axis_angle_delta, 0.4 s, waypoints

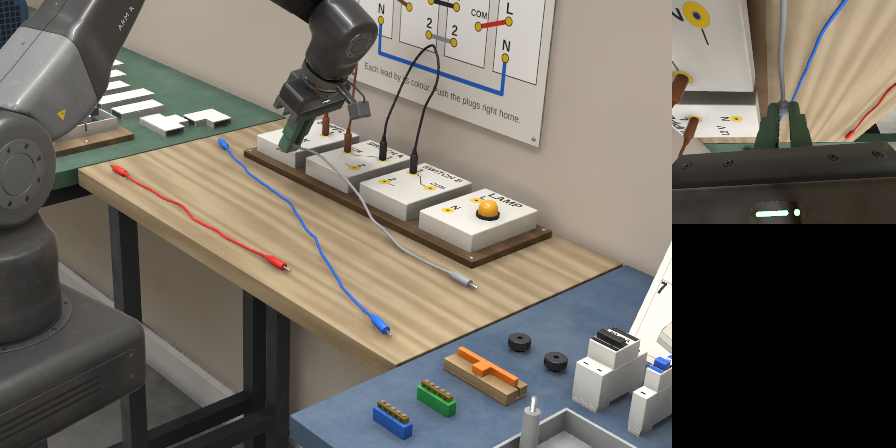R 690 122 877, 2 46 -89, -100 3 0, 10. Base. Camera -528 -939 1473, 71 57 -41, 63 -77 3

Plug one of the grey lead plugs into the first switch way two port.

position: 1.3 -2.4 3.5; rotation: -0.89 -0.06 0.46 25.9; gripper: 0.0
base: 0.0 0.0 0.0
